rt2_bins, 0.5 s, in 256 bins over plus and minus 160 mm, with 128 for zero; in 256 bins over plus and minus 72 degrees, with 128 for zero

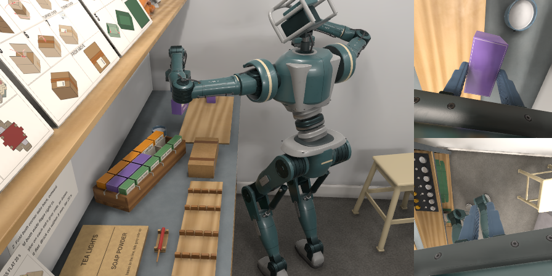R 369 -274 250, 1 -1 -100, -27 -96 1, 15. L 384 438 190, 1 0 -100, 68 74 1, 49. Base. Camera -1243 1093 943, 78 -38 -49, -45 -89 -3

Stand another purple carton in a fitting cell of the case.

0 128 128 128 128 128 128 221 49 203 128 128 128 122 163 128 128 128
